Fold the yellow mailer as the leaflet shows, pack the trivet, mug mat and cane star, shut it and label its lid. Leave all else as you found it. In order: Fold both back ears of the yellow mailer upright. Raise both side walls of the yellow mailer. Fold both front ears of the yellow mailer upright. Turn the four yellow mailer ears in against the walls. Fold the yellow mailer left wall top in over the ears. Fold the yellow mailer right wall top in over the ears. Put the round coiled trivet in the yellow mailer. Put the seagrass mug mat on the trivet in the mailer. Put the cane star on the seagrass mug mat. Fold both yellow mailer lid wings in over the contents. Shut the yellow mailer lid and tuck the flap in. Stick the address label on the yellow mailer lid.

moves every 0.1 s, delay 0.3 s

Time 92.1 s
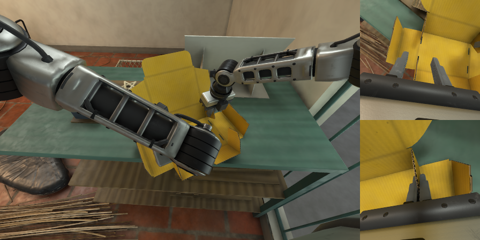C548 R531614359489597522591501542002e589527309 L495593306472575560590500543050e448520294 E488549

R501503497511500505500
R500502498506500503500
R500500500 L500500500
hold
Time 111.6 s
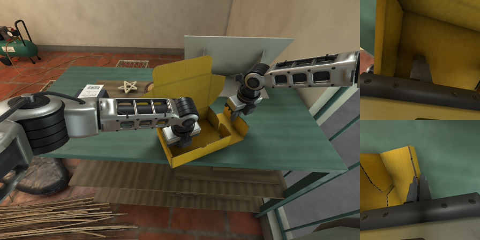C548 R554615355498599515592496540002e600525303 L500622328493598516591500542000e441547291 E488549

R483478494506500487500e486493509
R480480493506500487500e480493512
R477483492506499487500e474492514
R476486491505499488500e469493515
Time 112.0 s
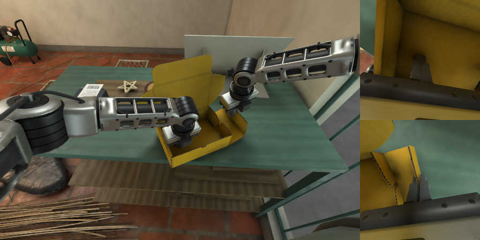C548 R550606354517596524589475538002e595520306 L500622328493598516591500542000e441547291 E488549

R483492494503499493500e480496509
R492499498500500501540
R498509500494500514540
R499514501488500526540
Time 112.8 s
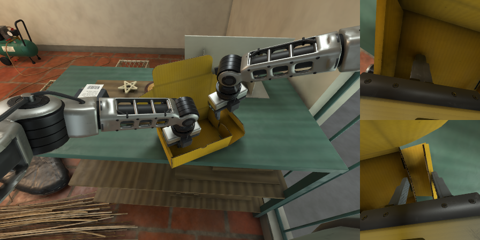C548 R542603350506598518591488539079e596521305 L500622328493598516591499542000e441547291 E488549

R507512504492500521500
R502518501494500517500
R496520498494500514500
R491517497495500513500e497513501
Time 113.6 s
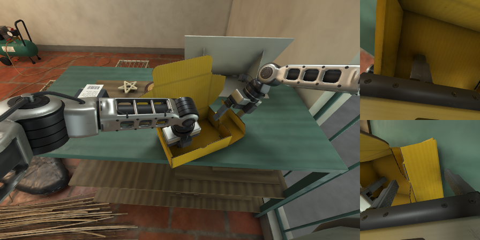C548 R542612350450587495581548534100e605534298 L500623328493598516591500542000e441547291 E488549

R487482495498500505500
R486483495497500506500
R485486495497500506500
R485489494497500506500
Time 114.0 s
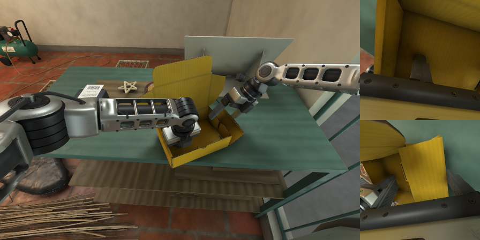C548 R537606348445584493578553533101e606533297 L500623328493598516591500542000e441547291 E488549

R485492494498500506500
R487495495498500505479
R495501498
R502506502499500501465
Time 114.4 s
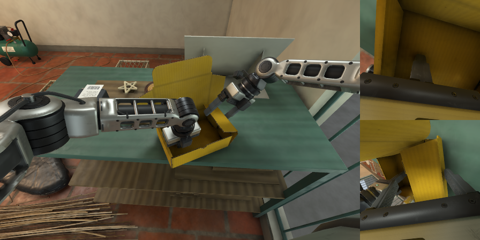C548 R531601345439578490573561531101e606534297 L500623328493598516591500542000e441547291 E488549

R505508502 L500507500
R502508500499499501500
R502506500
hold
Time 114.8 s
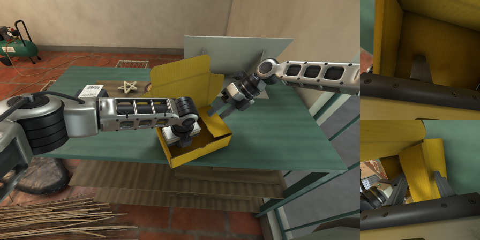C548 R532603346437577490572562530059e606535297 L500622328493598516591500542000e441547291 E488549

R500503500
hold
hold
R499507500504500488495e495488507
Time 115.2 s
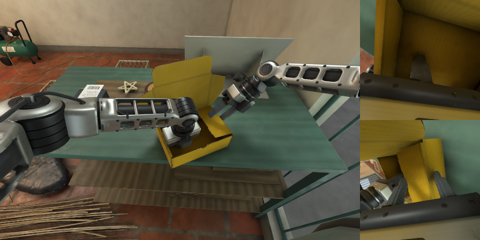C548 R532604346437577489572563531058e606535297 L500623328493598516591500542000e441547291 E488549

R498512500509500477492
R497513501511500475500
R498515500510500478493
R500517501508500483500
R500518501505499489489
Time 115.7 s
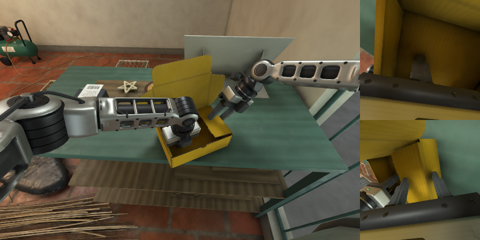C548 R532606346455589496583543535050e603529301 L500622328493598516591500542000e441547291 E488549

R502516502503500492500
R501515501503500493490
R503513501504500491487
R503511501506500490491e488496508
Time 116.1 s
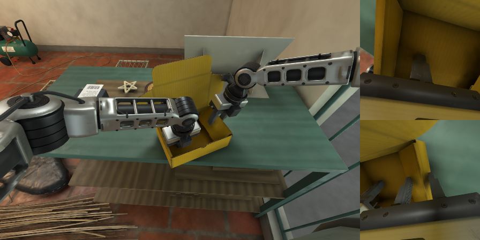C548 R533611347476597506590519539034e597527305 L500622328493598516591500542000e441547291 E488549

R504510503514500495500
R504509504522500503500
R504508504526501508500
R503507504526501510500 L500507500499500500500
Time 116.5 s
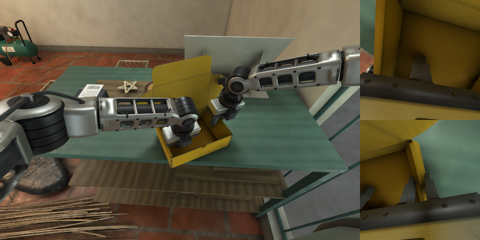C548 R535614348490598516592503540019e595525306 L500622328493598517591500542000e441547291 E488549

R502506504525500511500e525536473
R502504503524500510500e523538471
R503504502516501506500e513525481
R503504502506501502491e504509493
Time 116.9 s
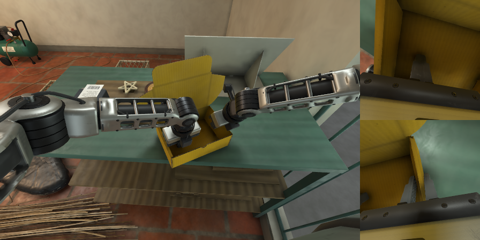C548 R535615349478584550592500540018e606534297 L500622328493598516591499542000e441547291 E488549

R502505502501500500491e501503498
R502505501500500500492
R502505501500501500493
R501505501500501499493
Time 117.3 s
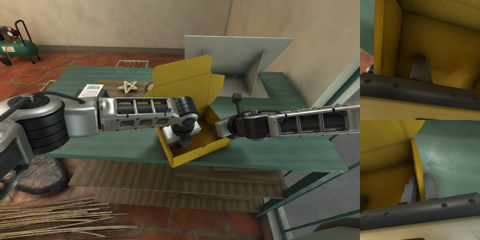C548 R535615349471571564592501540015e610540292 L500622328493598516591499542000e441547291 E488549

R501505501500501499493
R501504501501501500494
R500504501501501500494
R500504501501501499494
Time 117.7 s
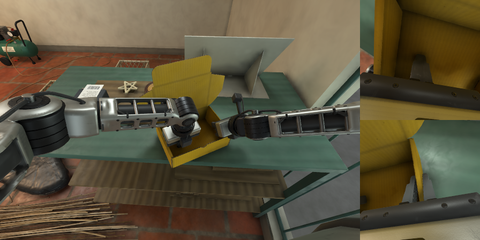C548 R535615349471571564592501540012e610540292 L500622328493598516591500542000e441547291 E488549

R500504500501501499495
hold
R499504500500501500500
hold
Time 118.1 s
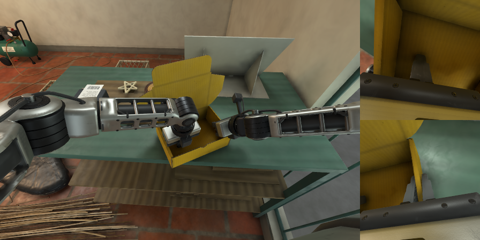C548 R536615349471571564591500540010e610540292 L500622328493598516591500542000e441547291 E488549

R499504500
hold
R499504500501501500507
hold
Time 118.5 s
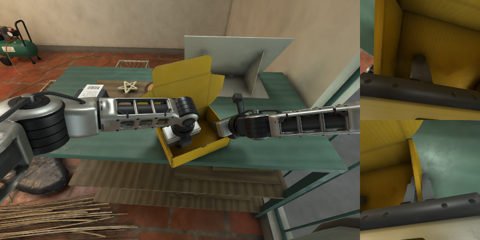C548 R536615349471571564592501540009e610540292 L500622328493598516591500542000e441547291 E488549

R499505500501501500507
R499508500
R499513500
R499517500
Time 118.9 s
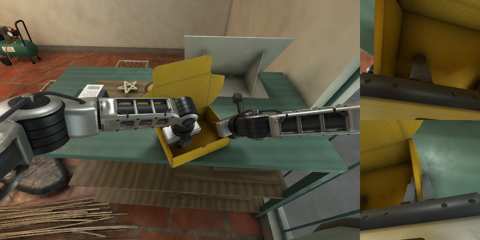C548 R536616349471571564591500540010e610540292 L500622328493598516591500542000e441547291 E488549

R499520500499501500507
R499521500
R499520500
hold
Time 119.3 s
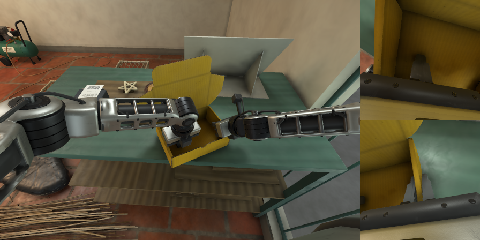C547 R536616350472571564592500540010e609541293 L500623329493598517591499542000e441547292 E488549

hold
hold
R499511500503499501490 L500480499
R500505500 L499453499499500500540
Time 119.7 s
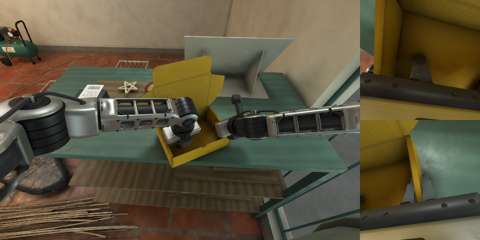C547 R536617349473573563592500539010e609541293 L500623329493598517591499542000e441547292 E488549

R501502500 L494437500500501500540e483464506
R502501500503501501500 L486441496500503501538e478464503
R509501500500503500500 L468459490500507501500e462475496
R518502499498504499500 L449478485499511500500e444484487
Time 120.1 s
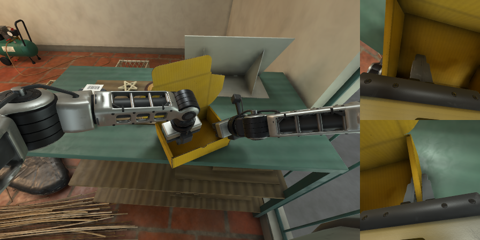C548 R536617348472573563592500540009e610541291 L500610328494598516591499541028e437538292 E488549

R525501499499506499500 L438488482499513500500e437487479
R528501498500507500500 L442491482499512500500
R529500499500509500500 L464495488500508501500
R529501500500511500500 L486499495500503501500
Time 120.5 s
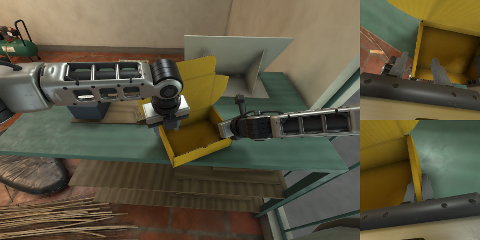C548 R541617348475574563593501536009e612539288 L484594323495598517595499530050e416530287 E488549

R529501502501512500500
R528500502501512499500
R525500504500513499500e503496497
R522500506500514500500 L500500500
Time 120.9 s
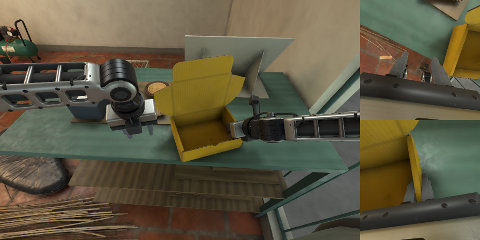C548 R553617348484574566597501522009e616538283 L471592319497598518598499521050e407529283 E488549

R518500508501515500500
R515501508501514500500
R512501509500513499500
R510501510500512499500
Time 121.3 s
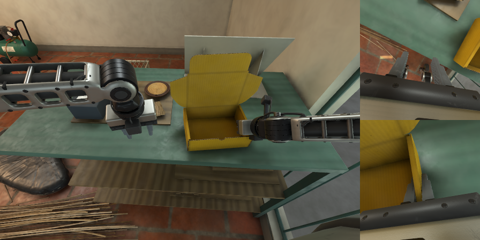C548 R563617349498574567600501503009e617538282 L471592319496598517598500521050e407529283 E488549

R506500510501511500500
R504500508501509500500
R501500505500505500500
R501501502500502500526
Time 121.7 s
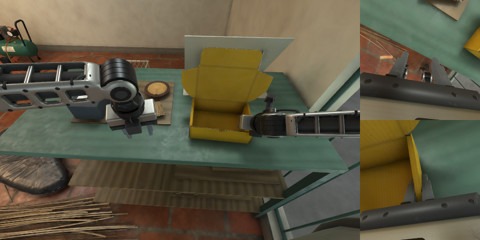C548 R568617353511574567599500484009e615539285 L471592319496598517598500521050e407529283 E488549

hold
hold
hold
R500499499
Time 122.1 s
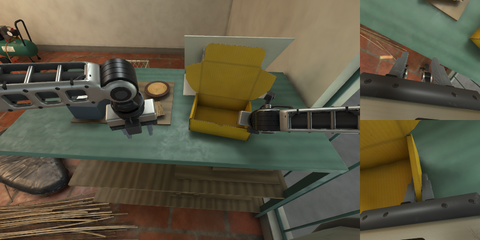C548 R569617355515574566597501477024e614540287 L471592319496598517598500521050e407529283 E488549

R499483497497500500500
R498466495493500501500
R495460491488499503500
R490466485484498503515e505481497
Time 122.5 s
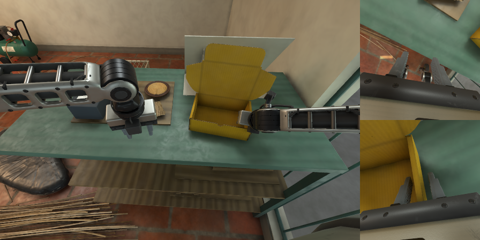C548 R569616355515575565597500477035e614538286 L471593319496598517598500521050e407529283 E488549

R479475480483494502500e499486504
R467483476485489501500e494491510
R458489473487487501500
R454491472487486500500
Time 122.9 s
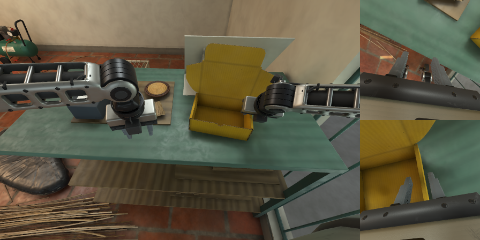C548 R566601350511586550598499479050e616531285 L471592319496598517598500521050e407528283 E488549

R453492472487485500500
R453493472488485500500
R454493471488485500500e474496526
R457493473488486501500
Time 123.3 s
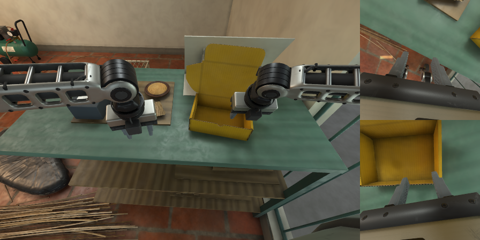C548 R548596338502594534600498499050e610530293 L471593319496598517598500521050e407529283 E488549

R473495483492491501500
hold
R499500500500500500500
hold
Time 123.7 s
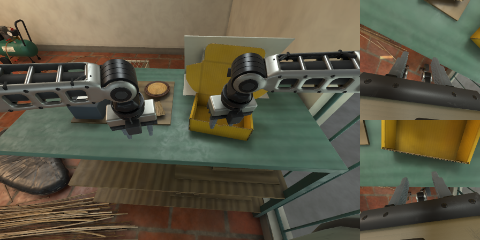C548 R529593326497598517598500520050e601529302 L471593319496598517598500521050e407529283 E488549

hold
hold
R501500500
hold
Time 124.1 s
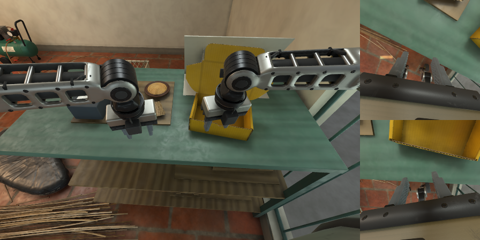C548 R528593326497599516598500521050e600529302 L471593319496598517598500521050e407529283 E488549

L499500500
hold
hold
hold
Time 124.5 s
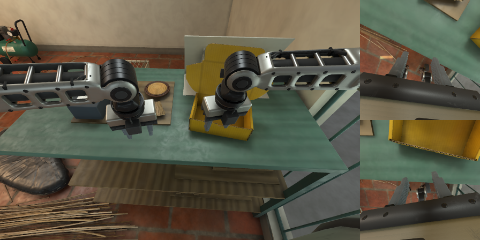C548 R529593326497599516598500521050e600529302 L471593319496598517598500521050e407529283 E488549

B501500496
B505500485
B509500470
L501501501 B514499455
R501501500 B518499442
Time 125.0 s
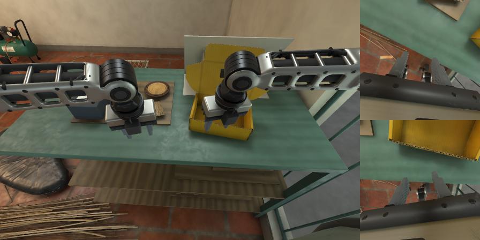C548 R529593326497599516598500521050e601529302 L471593319496598517598500521050e407529284 E488549

B520499433
R501500500 L501500500 B521499429
B522499429
B521499432
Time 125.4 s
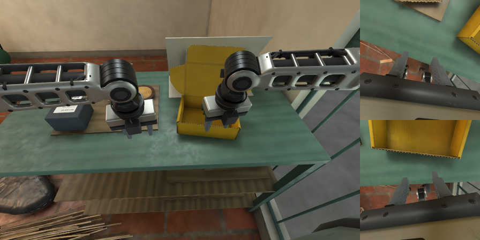C548 R529593326497599516598500521050e603529300 L471593319496598517598500521050e408529286 E488549

L500500501 B518499440
B514499451
B510499465
R499500500 L499500499 B506499481
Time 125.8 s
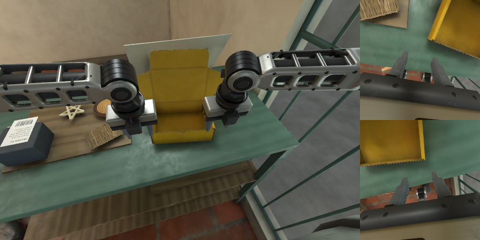C548 R529593326497599516598500521050e602529300 L471593319496598517598500521050e408529285 E488549

hold
L498500499
R499500499
hold
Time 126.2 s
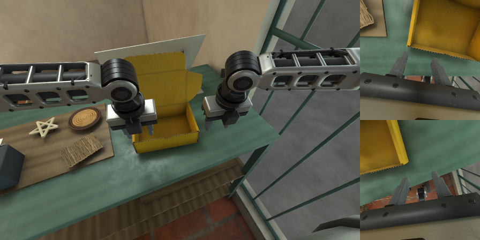C548 R529593326496599516598500521050e600529302 L471593319496598517598500521050e407529283 E488549

hold
hold
L483501504504510506520
L465501508507520512500
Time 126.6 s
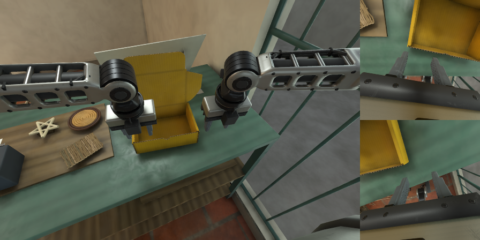C548 R528593326497599516598500521050e600529302 L471593319496598517598500521050e407529283 E488549

L458501509509524514500
L459501509509525514500
L459501510509525514500
L459500510509524514500e477490478
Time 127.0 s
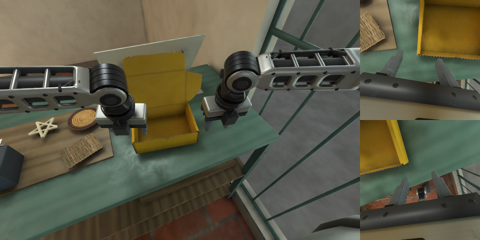C548 R528593326497599516598500521050e600529302 L459593321488595528599512498070e401526278 E488549

L460500510509524514500
L461500510509524514500
L461501509509524514500
L461500509509525514500
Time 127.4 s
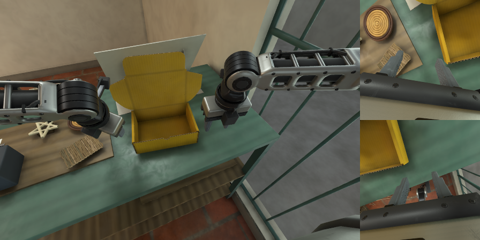C548 R528593326496599516598500521050e600529302 L442593326483587546588535466070e390523269 E488549

L461500509509525514500
L462500509509524514500
L463500509509524514500
L463501509509524514500
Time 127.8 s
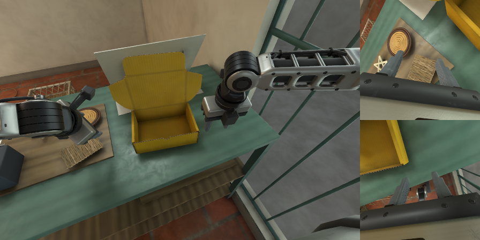C548 R528593326496599516598500521050e600529302 L425594330486577563561556445070e380523254 E488549

L464502508509524514500
L466505508509524514500
L471514508509525514500
L478522506509523513500
